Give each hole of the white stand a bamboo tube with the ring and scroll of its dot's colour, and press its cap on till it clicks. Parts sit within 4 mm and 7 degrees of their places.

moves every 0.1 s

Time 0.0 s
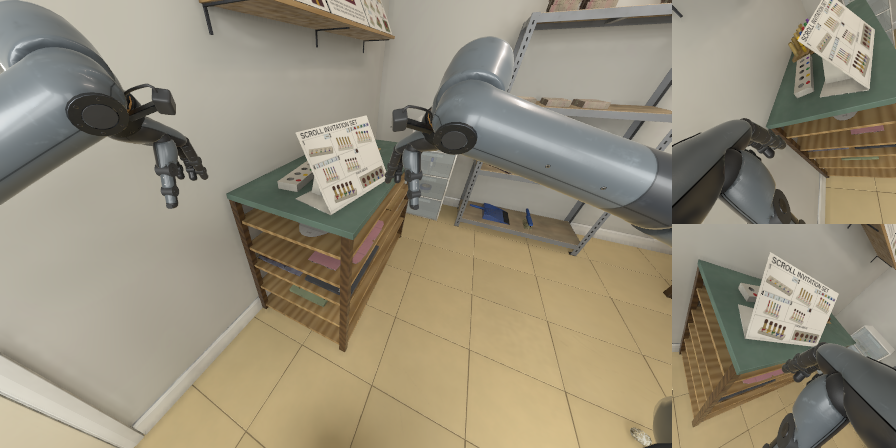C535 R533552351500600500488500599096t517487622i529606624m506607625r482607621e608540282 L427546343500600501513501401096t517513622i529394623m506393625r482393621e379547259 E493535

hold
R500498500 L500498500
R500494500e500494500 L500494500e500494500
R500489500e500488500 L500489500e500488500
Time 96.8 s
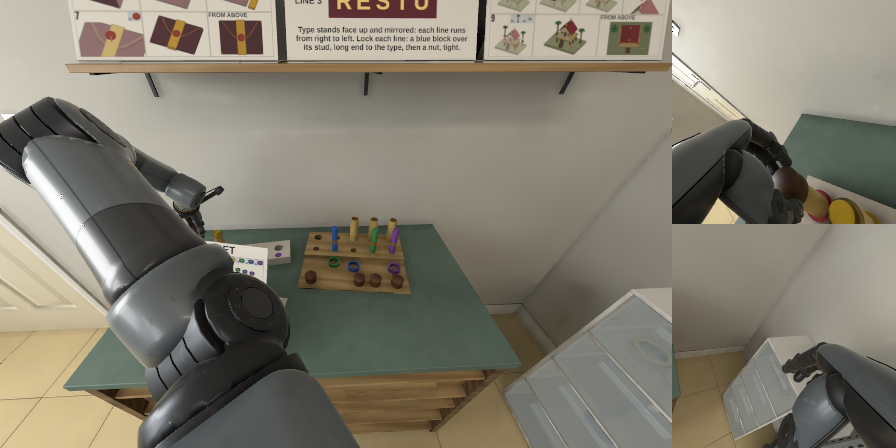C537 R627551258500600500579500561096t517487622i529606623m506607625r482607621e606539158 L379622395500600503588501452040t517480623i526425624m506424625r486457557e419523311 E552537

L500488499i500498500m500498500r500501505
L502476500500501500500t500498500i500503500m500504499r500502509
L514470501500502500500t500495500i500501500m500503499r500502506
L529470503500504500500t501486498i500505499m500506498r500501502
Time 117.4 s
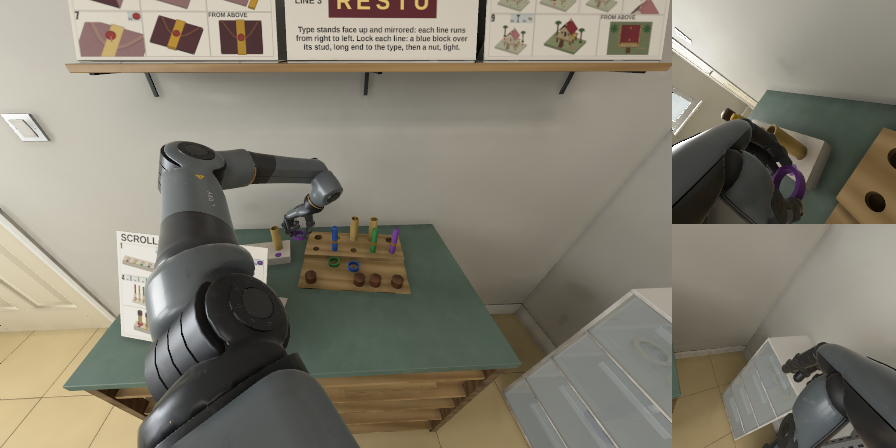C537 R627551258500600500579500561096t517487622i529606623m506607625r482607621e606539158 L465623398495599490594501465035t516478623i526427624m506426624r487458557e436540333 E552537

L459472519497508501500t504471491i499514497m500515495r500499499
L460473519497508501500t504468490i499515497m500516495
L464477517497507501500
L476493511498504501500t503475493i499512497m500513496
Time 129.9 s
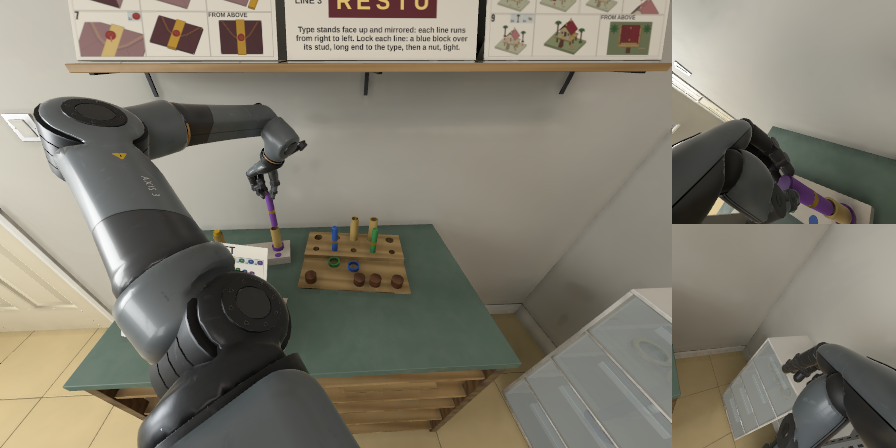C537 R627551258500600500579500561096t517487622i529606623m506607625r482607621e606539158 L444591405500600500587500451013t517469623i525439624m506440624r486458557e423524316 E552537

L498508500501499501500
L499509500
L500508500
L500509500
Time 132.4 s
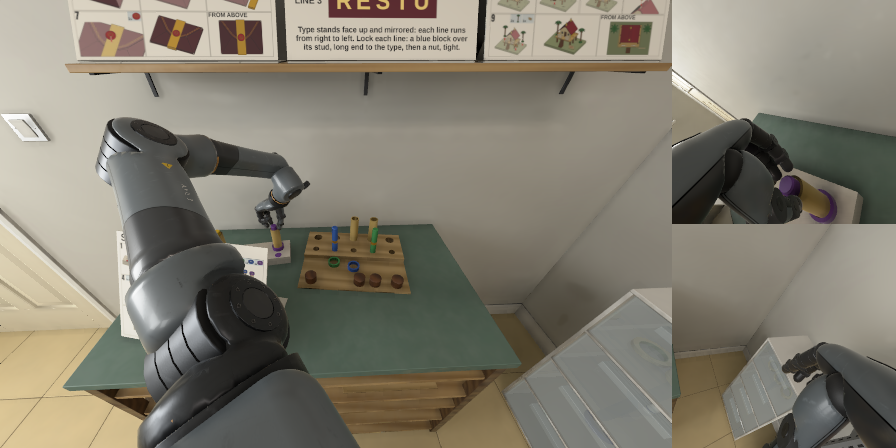C537 R627551258500600500579500561096t517487622i529606623m506607625r482607621e606539158 L443622406498600501588502452028t517476623i526431624m506431625r487459561e428531325 E552537

L500494500r500501505
L501482500r500501504
L513479501500501500500t500505500i500495500m500495500
L532486504500504500500r500500501
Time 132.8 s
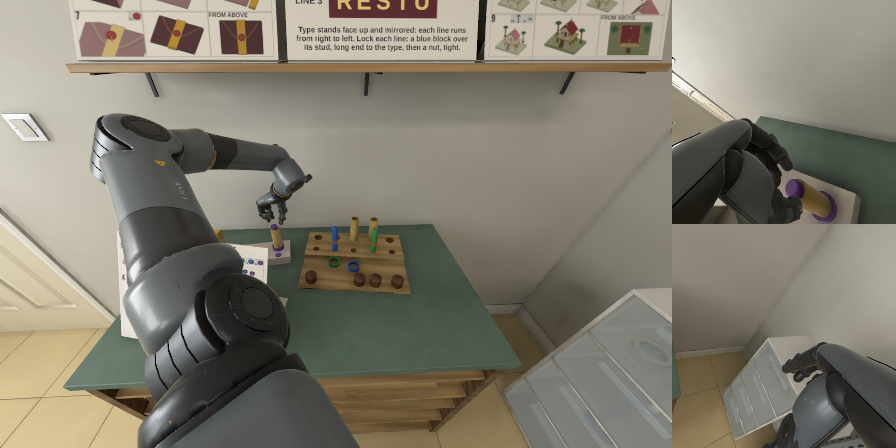C537 R627551258500600500579500561096t517487622i529606623m506607625r482607621e606539159 L448616406499600501587502451033t517478623i526429624m506429625r487460566e428530324 E552537

L547494507500505500500
L552498508500505500500
L553499508500506500500
L553499507500506499500
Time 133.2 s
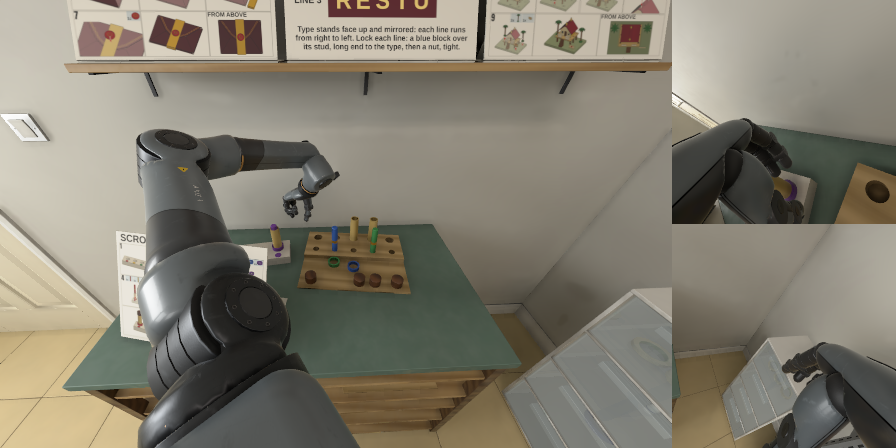C537 R627551258500600500579500561096t517487622i529606623m506607625r482607621e605539158 L470614409499600501582501443038t517481623i526426624m506426625r487460566e433536330 E552537

L552499507500506499500
L553499507500506500500e528515518
L553499508500506500500
L554498508500506499500
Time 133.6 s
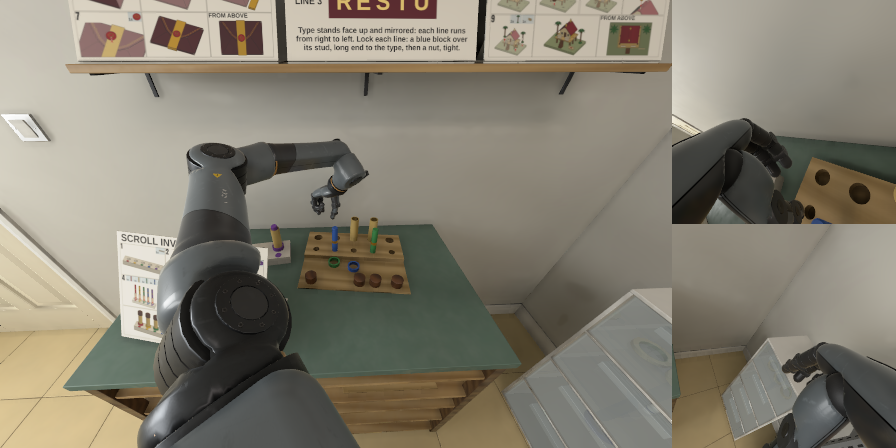C537 R627551258500600500579500561096t517487622i529606623m506607625r482607621e605539158 L494614413500600500577500436038t517481623i526426624m506426625r487460566e445543339 E552537

L553499507500506499500
L552499507501506500500
L552499507501506500500
L553499507501506499500
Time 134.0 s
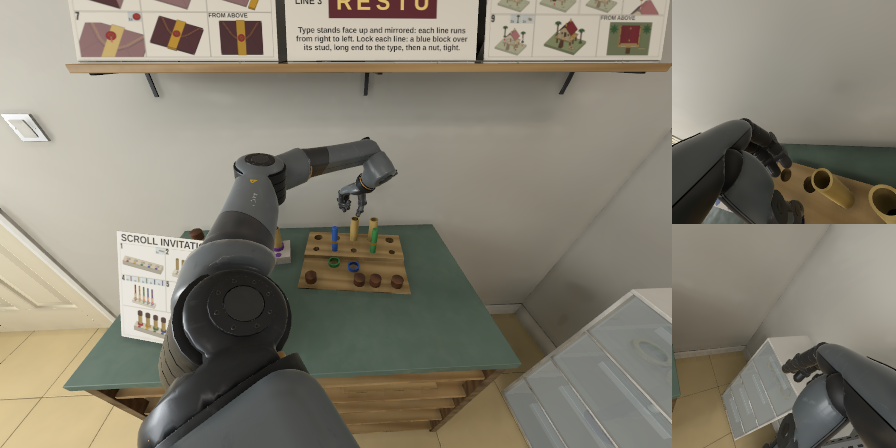C537 R627551258500600500579500561096t517487622i529606623m506607625r482607621e606539158 L517613416500600500571500430038t517481623i526426624m506426625r487460566e462550344 E552537

L551500507501505499500
L548502507500505500500
L536506505500504500500
L519513503
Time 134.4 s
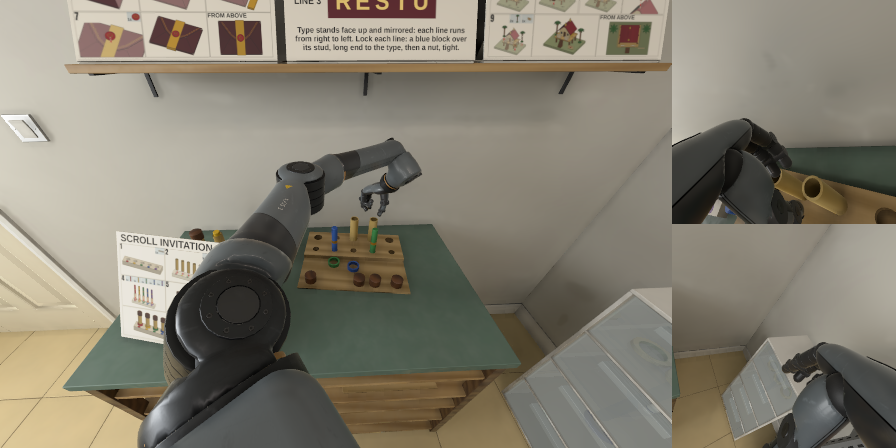C537 R627551258500600500579500561096t517487622i529606623m506607625r482607621e605539158 L535615418500600500567500425038t517481623i526426624m506426625r487460566e480554344 E552537

L505513502501501499500
hold
L499501500
hold
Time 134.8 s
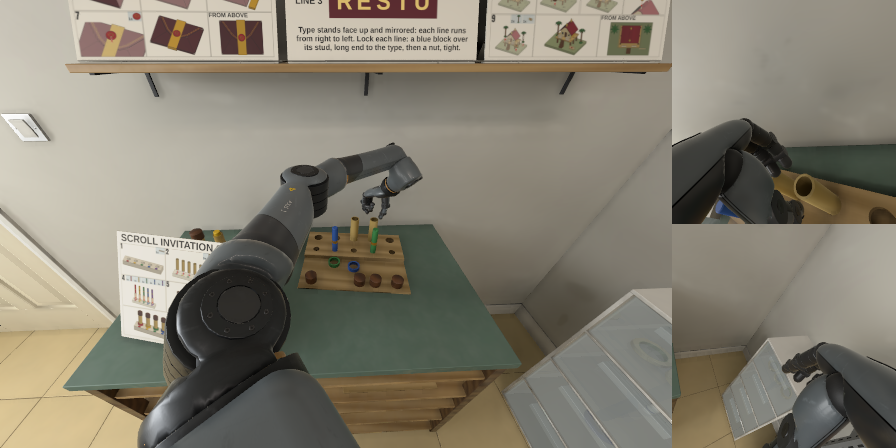C537 R627551258500600500579500561096t517487622i529606623m506607625r482607621e606539158 L536618419501600500566500425038t517481623i526426624m506426625r487460566e483555344 E552537

hold
L502506503
L503513506
L502518505
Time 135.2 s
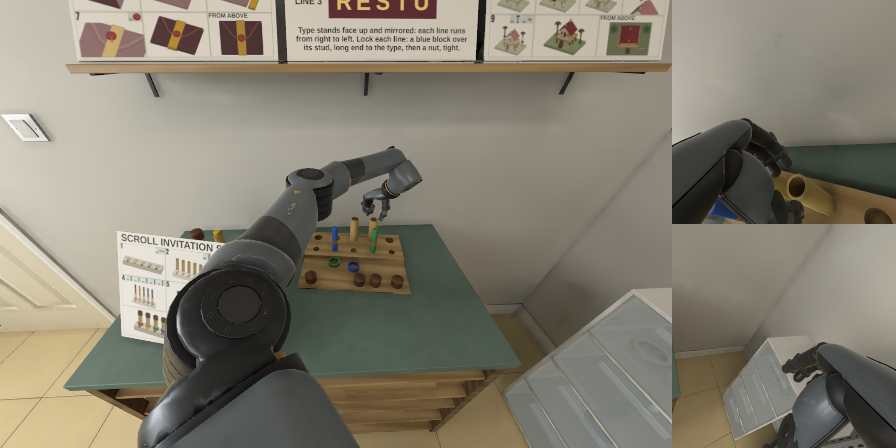C537 R627551258500600500579500561096t517487622i529606623m506607625r482607621e606539158 L537621420501600500566500425038t517481623i526426624m506426625r487460566e485557343 E552537

L501519503
L500516501
L500512500t500497500i500502500m500503500
L499507500t500492500i499508500m500509500
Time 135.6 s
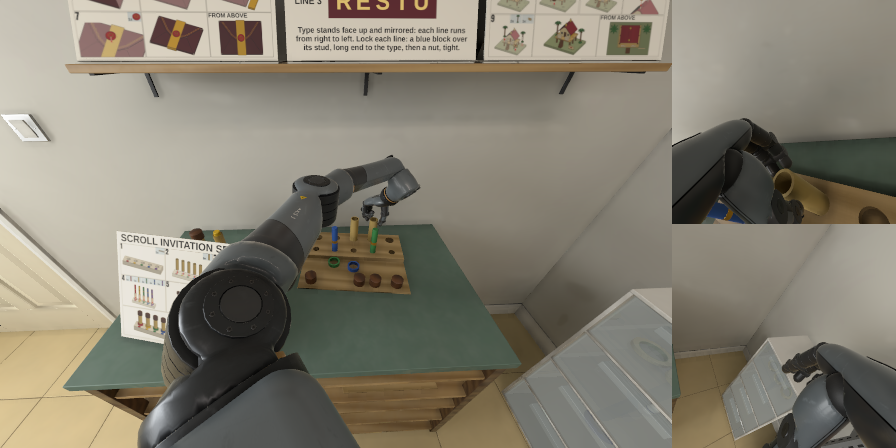C537 R627551258500600500579500561096t517487622i529606623m506607625r482607621e605539158 L537628421501600500566500425035t517479623i526427624m506427625r487460566e488560343 E552537

L500503500t500488500i499511500m500511500
L500501500t500496500i500501500m500502499
Lt502486496i500505498m500505497r500500498
Lt503473490i499511496m500511494r500500497
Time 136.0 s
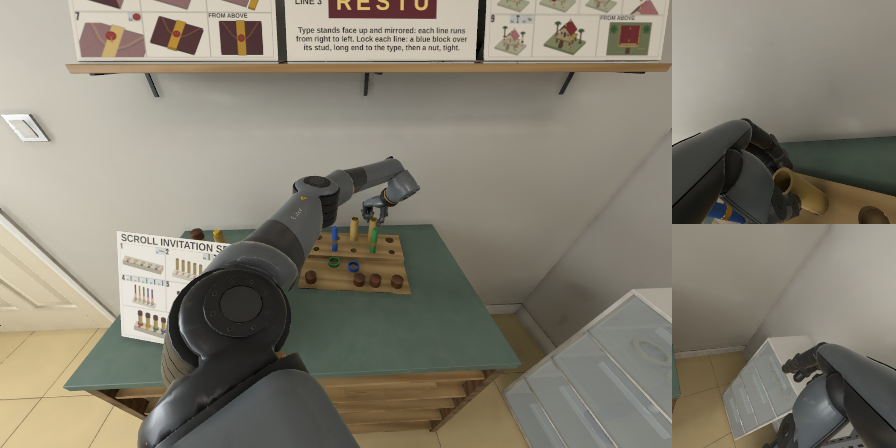C537 R627551258500600500579500561096t517487622i529606623m506607625r482607621e606539158 L537629421501600500566500425024t517472623i525432624m506432624r487460565e488561343 E552537

Lt504468487i499516495m500516493
L500498500t503471489r500500497
L500487499t503471489i499517495m500517494r500500497
L500474499
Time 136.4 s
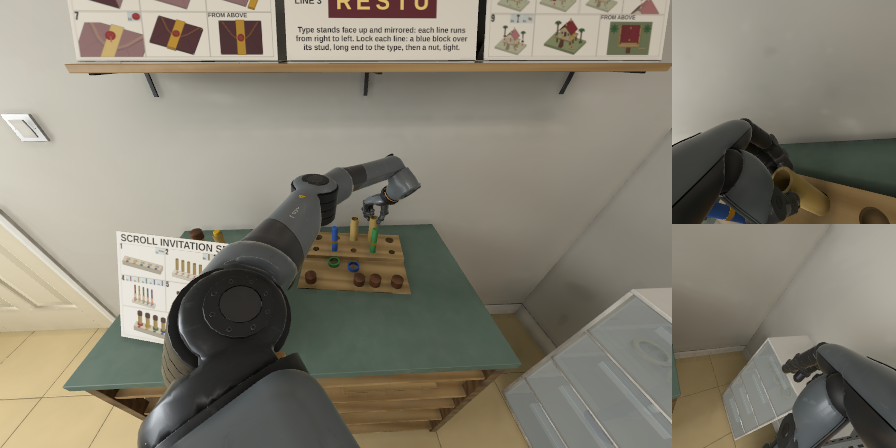C537 R627551258500600500579500561096t517487622i529606623m506607625r482607621e605539158 L537625420501600500566500425022t516471623i525433624m506433624r487460561e487560343 E552537

L500461500t504470488r500500497
L500452500
L500446500
L498447499r500499498
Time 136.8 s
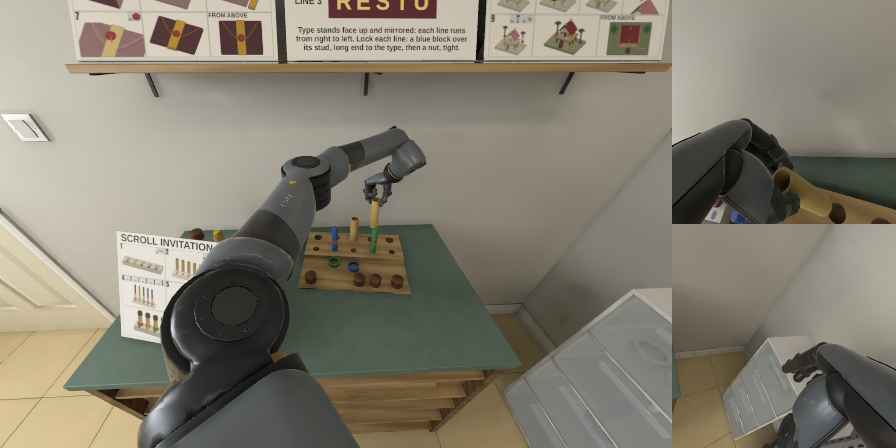C537 R627551258500600500579500561096t517487622i529606623m506607625r482607621e606539158 L537604421501600501566500425022t516471623i525433624m506433624r487460559e484551344 E552537

L485457497500499500500
L469469495500497500500
L455483493499496500500r500499499
L448494492499495500500
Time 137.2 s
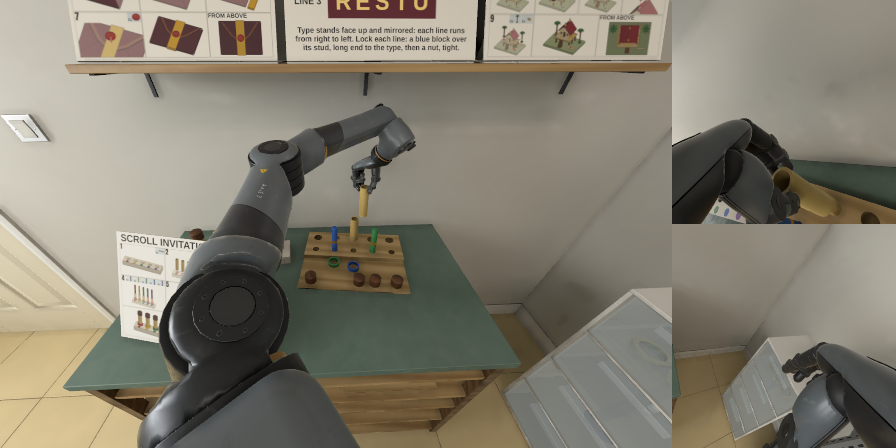C537 R627551258500600500579500561096t517487622i529606623m506607625r482607621e605539158 L522592418501600501569500428022t516471623i525433624m506433624r487458557e471544344 E552537

L446498491499495501500
L446498491499495501500
L446498491499495500500
L446499491500495500500
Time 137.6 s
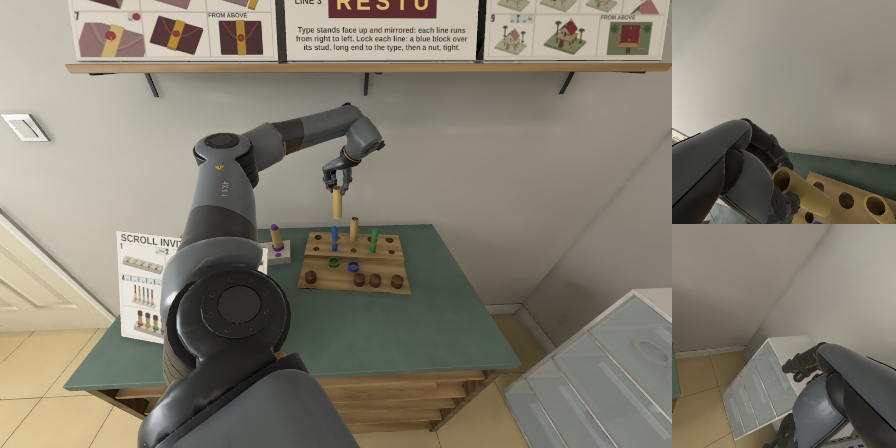C537 R627551258500600500579500561096t517487622i529606623m506607625r482607621e605539158 L498591414500600501575500433022t516471623i525433624m506433624r487458557e450540340 E552537

L446499491499495500500
L446498491499495500500
L446498491499495501500
L447498491499495501500
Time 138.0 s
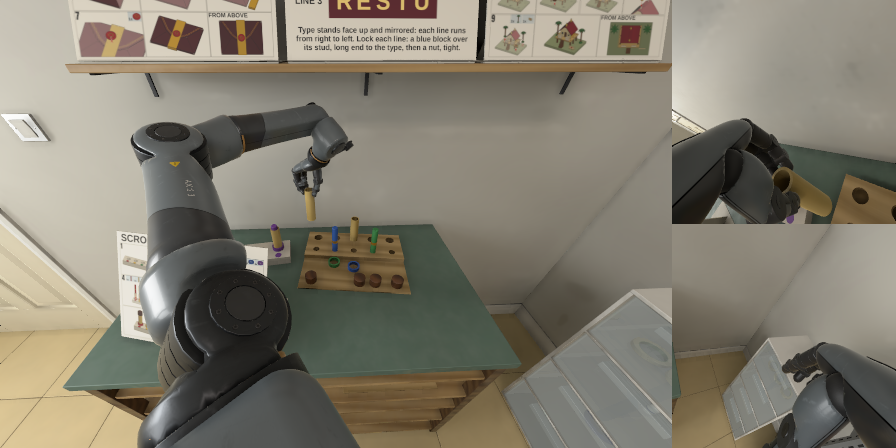C537 R627551258500600500579500561096t517487622i529606623m506607625r482607621e606539158 L475591410500600500579500439022t516471623i525433624m506433624r487458557e435533331 E552537

L447498491499495500500
L446498491500495500500
L446497491500495500500
L446497490499495500500e482490476
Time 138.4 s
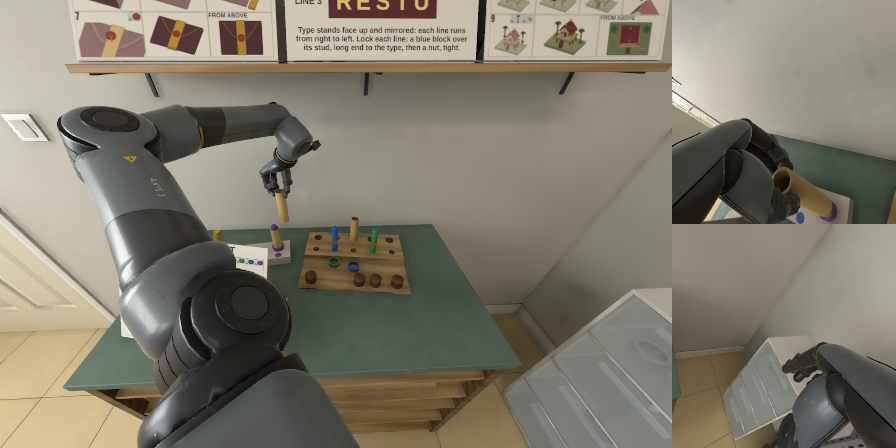C537 R627551258500600500579500561096t517487622i529606623m506607625r482607621e606539158 L451590407500600500584500445022t516471623i525433624m506433624r487458557e425526320 E552537

L447498491499495500500
L449500492500495500500
L457508493500496501500
L468518494500497501500
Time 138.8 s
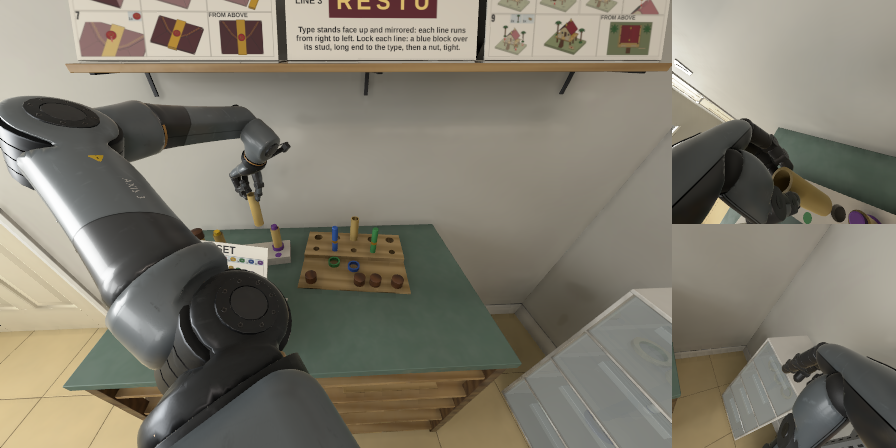C537 R627551258500600500579500561096t517487622i529606623m506607625r482607621e606539159 L430592403500600500587500451022t516471623i525433624m506433624r487458557e419523311 E552537

L483528497500498500500
L495535500
L500537500
L500536500
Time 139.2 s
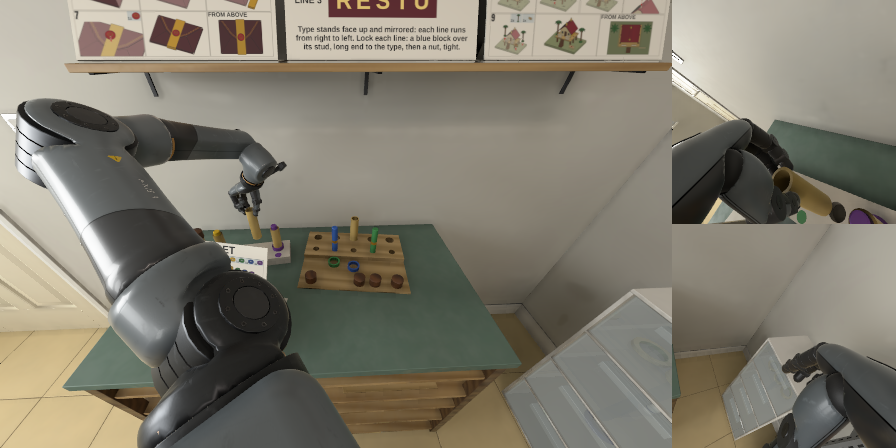C537 R627551258500600500579500561096t517487622i529606623m506607625r482607621e605539158 L427608403500600499588500452022t516471623i525433624m506433624r487458557e420524313 E552537

L500530500
L500521499
L500512499
L500505500
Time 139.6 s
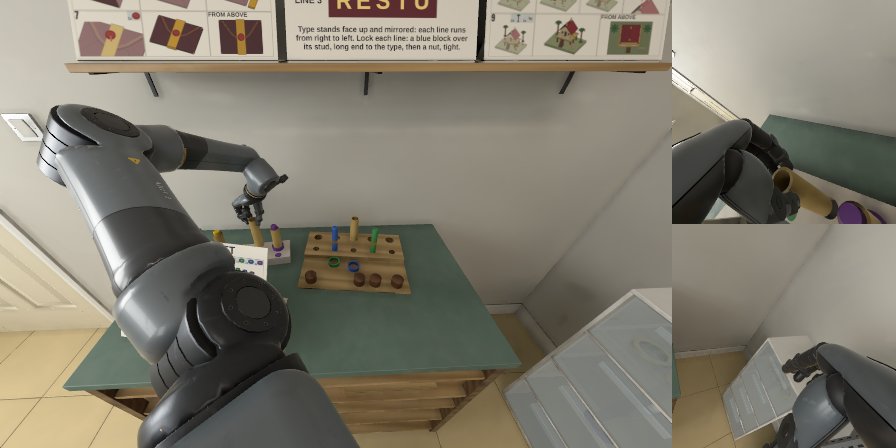C537 R627551258500600500579500561096t517487622i529606623m506607625r482607621e606539158 L427616403500600499588500452022t516471623i525433624m506433624r487458557e422526316 E552537

L500502500
hold
hold
L500499500
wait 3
L500499500
hold
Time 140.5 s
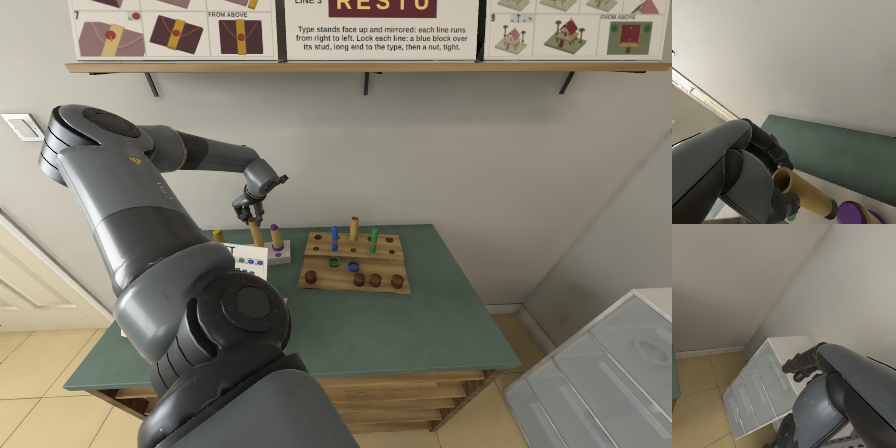C537 R627551258500600500579500561096t517487622i529606623m506607625r482607621e606539158 L427616403500600499588500452022t516471623i525433624m506433624r487458557e422526316 E552537

hold
hold
L500505499501500500500
L501511498
L501512498501500500500
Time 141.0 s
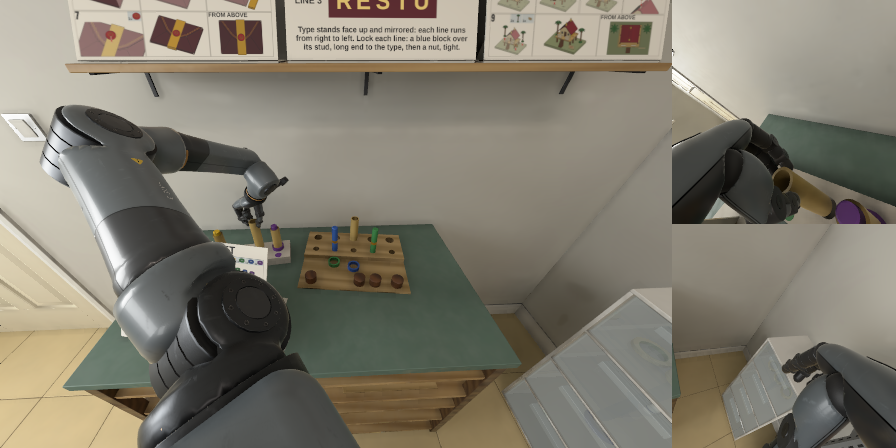C537 R627551258500600500579500561096t517487622i529606623m506607625r482607621e606539159 L428618403500600500588500452022t516471623i525433624m506433624r487458557e422526317 E552537

L501510499
L500510500
L500511500
L500512500
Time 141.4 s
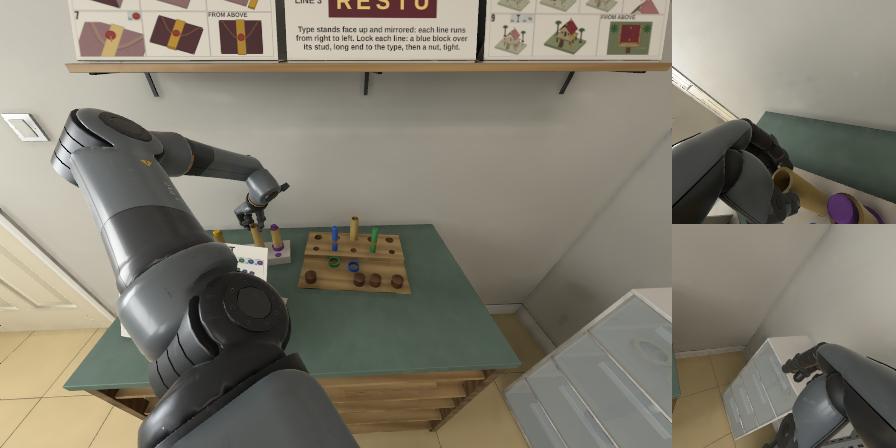C537 R627551258500600500579500561096t517487622i529606623m506607625r482607621e606539159 L428623403500600501588500452022t516471623i525433624m506433624r487458557e423528319 E552537

L499512500
L499507500
L500502500
hold
hold
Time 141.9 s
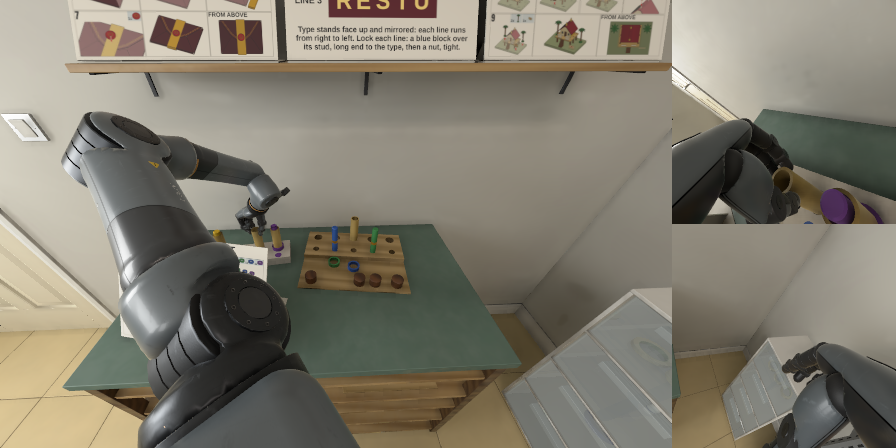C537 R627551258500600500579500561096t517487622i529606623m506607625r482607621e606539158 L428627402500600501588501452022t516471623i525433624m506433624r487458557e424529320 E552537

L501501500t502484495i499508498m500508497
L500502500t501500500i500501500m500501500
L500501500t500501500i500499500m500499500
Lt500501500i500498500m500498500
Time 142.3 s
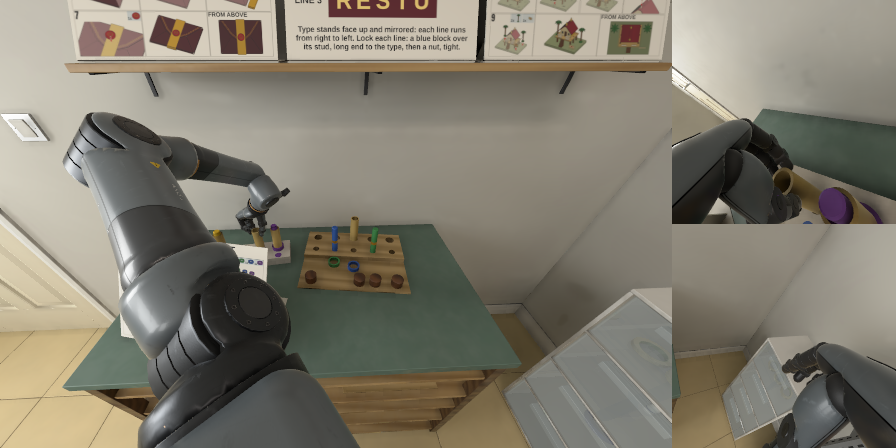C537 R627551258500600500579500561096t517487622i529606623m506607625r482607621e606539158 L428627402500600501588501452026t517474623i526431624m506432625r487458557e424529320 E552537

Lt500501500i500498500m500498500
Lt500502500i500497500m500497500
Lt500506500i501495500m500495500r500501504
L500498500m500496500r500502506
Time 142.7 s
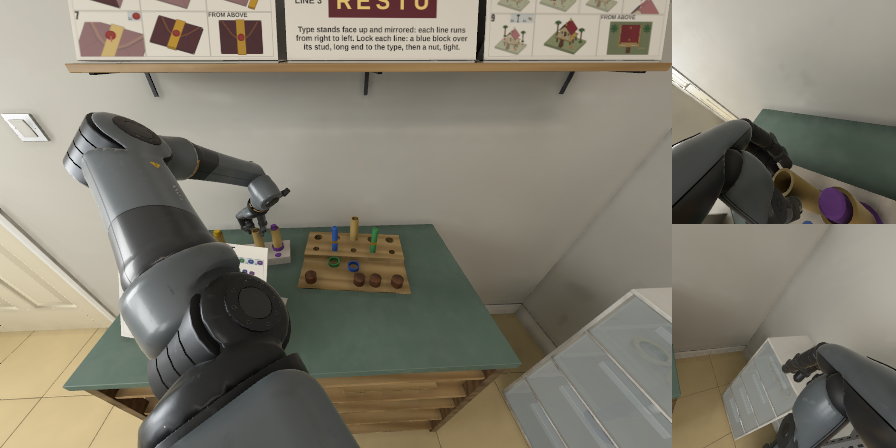C537 R627551258500600500579500561096t517487622i529606623m506607625r482607621e606539158 L428627402500600501588501452034t517478623i526427624m506427625r487459559e424529320 E552537

L500488500i500498500m500498500r500502506
L501476499t500503500i500499500m500498500r500501505
L509465497500499500500t500507500i501495500m500494500r500500504e491494487
L519461495
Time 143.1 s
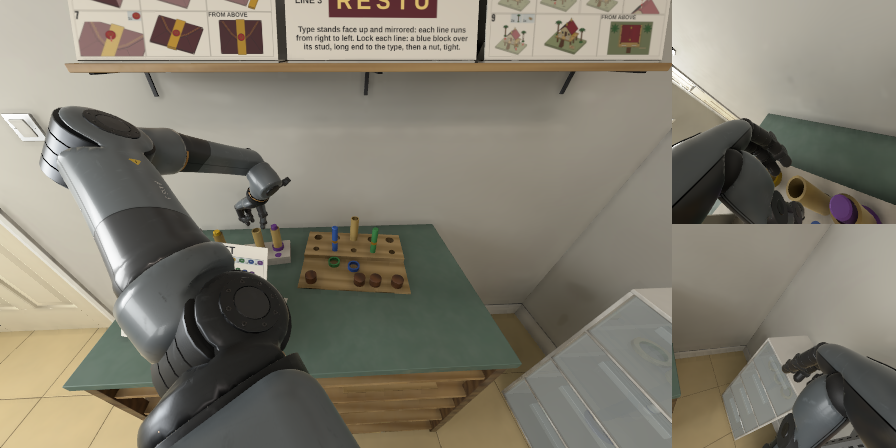C537 R627551258500600500579500561096t517487622i529606623m506607625r482607621e606539158 L431615402500600502588501452044t517483623i526423624m506423625r487460566e422526317 E552537

L533476493500498500500
L546496491499497500500i500498500
L553509491499497500500
L553514490500497500500
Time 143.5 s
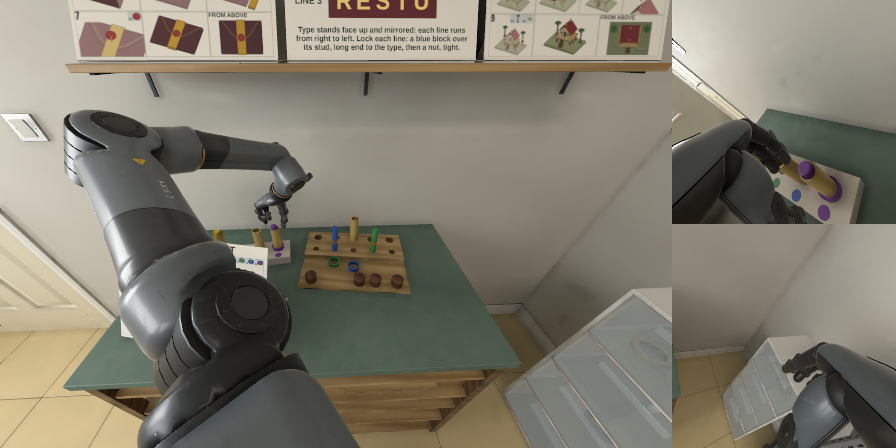C537 R627551258500600500579500561096t517487622i529606623m506607625r482607621e605539158 L450614398500600501590501456050t516486623i527420624m506420625r487460566e424528319 E552537

L551515489500497500500
L551514489500498500500
L551514489500498500500
L551514489500497500500
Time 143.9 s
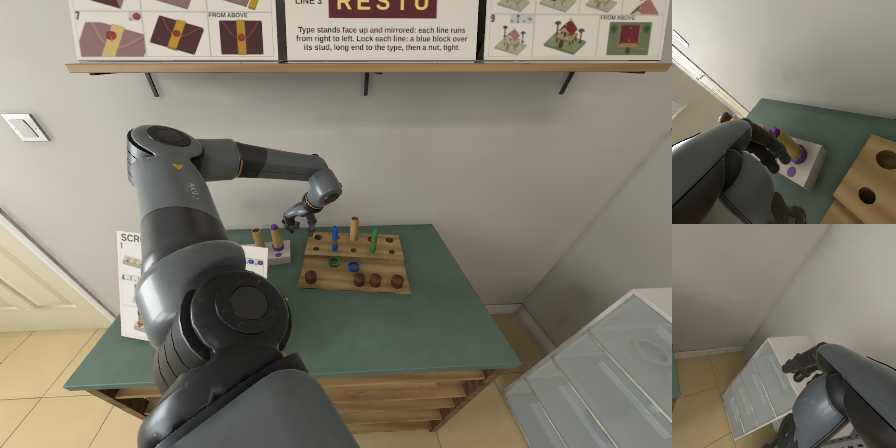C537 R627551258500600500579500561096t517487622i529606623m506607625r482607621e606539159 L473620393500600502592501460050t516486623i527420624m506420625r487460566e432534329 E552537

L551515489499497500500
L551515490500497500500
L551514490500497500500
L550514489500497499500e536517517
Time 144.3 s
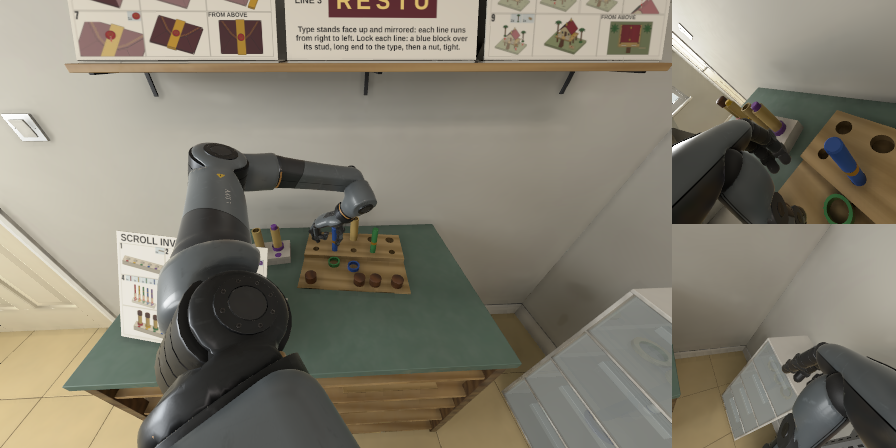C537 R627551258500600500579500561096t517487622i529606623m506607625r482607621e606539158 L495626388500600501593500464050t516486623i527420624m506420625r487460566e445544338 E552537

L550515489500498499500
L549516490500498500500
L539523491500498500500
L527527494
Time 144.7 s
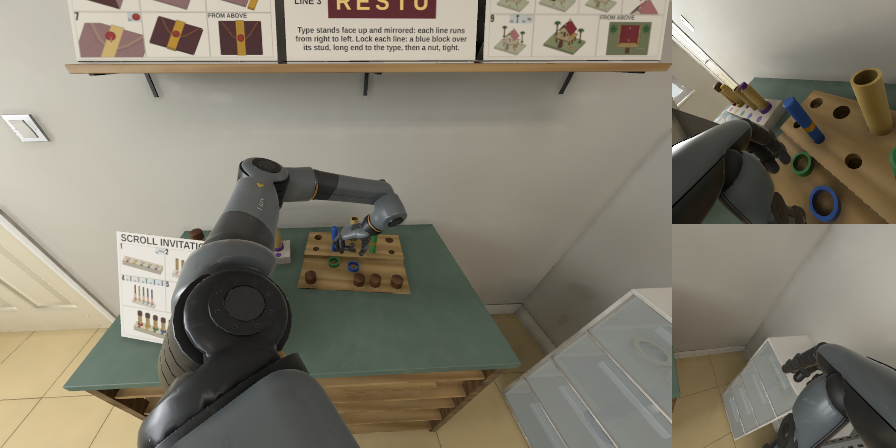C537 R627551258500600500579500561096t517487622i529606623m506607625r482607621e605539158 L514635384500600501595500467050t516486623i527420624m506420625r487460566e462552344 E552537

L513526497
L504520499
L500511500
L499503500501499500500
